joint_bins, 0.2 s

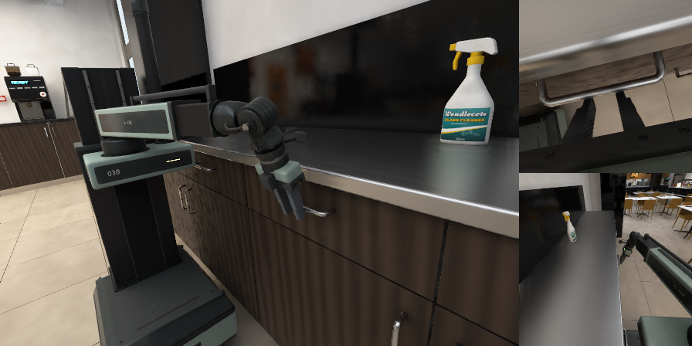R joints -16 103 19 -85 -75, 650 255 75, 0 34 -94, 100 0 0, 33. Torso joints 501. Camera 1064 -141 350, -78 56 -28, 60 79 -8

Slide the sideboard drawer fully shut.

127 129 128 128 129 76 128
